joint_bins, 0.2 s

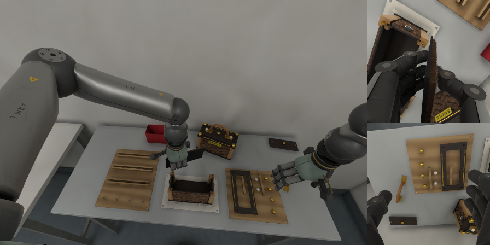R joints 117 69 -130 127 -72 -2 55, 393 -348 269, 1 1 -100, 0 100 1, 108, tips 0 -64 145, 23 62 147, 0 62 147, -23 62 147. L joints 95 16 -118 104 -65 -6 21, 475 70 192, 8 5 -100, 90 42 9, 1, tips 0 12 144, 23 -7 147, 0 -7 147, -23 -8 146. Torso joints 928. Base. Camera 134 5 827, 66 6 -75, 9 -100 0

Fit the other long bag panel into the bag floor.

128 128 128 128 128 128 128 219 128 128 128 128 128 128 128 128 128 128 128 128 128 119 124 133 136 120 85 0 128 128 128 128 128 128 128 128 128 128 128 128 128 128 128 128
